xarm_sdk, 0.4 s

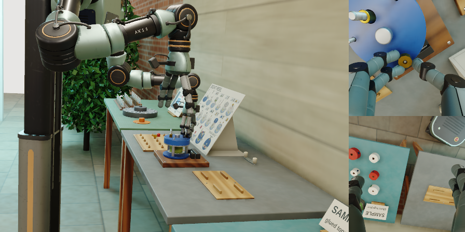R 384 -371 348, 3 0 -100, -50 87 -1, 126, tips 0 -75 146, 12 74 147, -12 74 147. L 432 316 125, 0 0 -100, 42 91 0, 14, tips 0 16 145, 12 -19 147, -12 -11 145. Base. Camera 407 -1477 519, -2 98 -18, 100 4 7
right.set_servo_cartesian([384.2, -370.8, 348.5, -179.4, 1.3, -149.9])
right.set_gripper_position(850)
right.move_thumb(0.0, -74.9, 145.6)
right.move_index(11.5, 73.7, 146.7)
right.move_middle(-11.5, 73.7, 146.7)
left.set_servo_cartesian([432.2, 316.2, 125.0, 179.8, 0.2, 155.1])
left.set_gripper_position(92)
left.move_thumb(0.0, 16.1, 144.6)
left.move_index(11.5, -18.7, 147.0)
left.move_middle(-11.5, -10.5, 145.1)
base.move(0.0, 0.0, 0.0)

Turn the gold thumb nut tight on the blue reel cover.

right.set_servo_cartesian([383.7, -370.3, 348.9, -179.4, 1.4, -149.9])
right.move_index(11.5, 73.6, 146.8)
right.move_middle(-11.5, 73.6, 146.8)
left.set_servo_cartesian([429.1, 317.7, 124.1, 179.8, -0.1, 155.3])
left.set_gripper_position(119)
left.move_thumb(0.0, 17.8, 144.2)
left.move_index(11.5, -21.9, 147.1)
left.move_middle(-11.5, -12.1, 143.5)
base.move(0.0, 0.1, 0.0)
